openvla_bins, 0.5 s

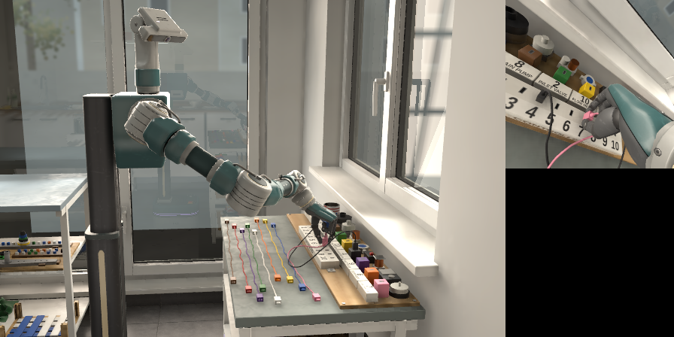R 237 235 1716, 3 98 20, 100 -3 -1, 3, tips 14 34 124, 16 60 125, 7 45 63, -10 43 56, -22 42 51. Base. Camera 1434, 1 -98 -20

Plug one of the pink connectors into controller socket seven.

127 130 128 128 127 128 0 129 134 125 129 122 125 128 128 128 128 128 128 128 128 128 128 128 128
